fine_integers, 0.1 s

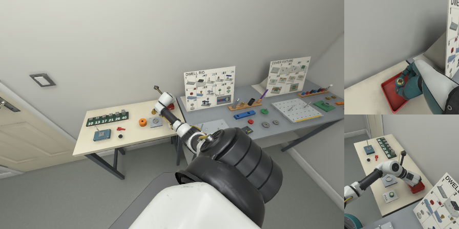R 552 -531 58, 50 3 -87, 5 -100 0, 13, tips 15 28 124, 15 67 125, 6 44 63, -10 41 57, -22 41 52. Base. Head -47 49. Camera 45 -63 694, 44 -48 -76, -74 -68 0
55162,-53068,5758,-30184,-726,-8041,1301,1541,2765,12432,1517,6700,12528,628,4431,6322,-1021,4120,5716,-2166,4133,5168,0,0,0,-8266,8531

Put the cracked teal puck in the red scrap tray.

55313,-53319,3245,-30236,-570,-8124,0,1642,4242,12029,1721,5287,12134,628,4430,6301,-1049,4144,5700,-2136,4156,5129,4,0,2,-8260,8529
